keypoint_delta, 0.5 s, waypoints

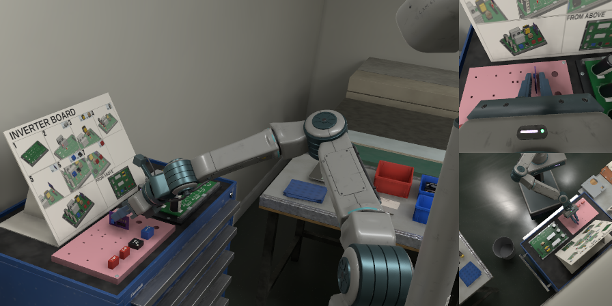R -216 685 1202, -69 67 28, 38 0 92, 16. Camera 723, 4 38 93, 100 -9 0

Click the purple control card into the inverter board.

R501501500506501515494501487
